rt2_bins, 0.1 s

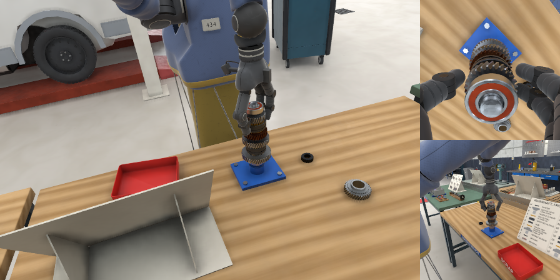R 610 -59 197, 0 0 -100, -64 76 0, 67, tips 0 -46 176, 15 44 178, -15 44 178. Base. Camera 1253 -279 631, -81 11 -58, 23 96 -13

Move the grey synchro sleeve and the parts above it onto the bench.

0 128 128 128 128 128 128 144 128 129 128 128 126 128 128 126 128 128 128 128
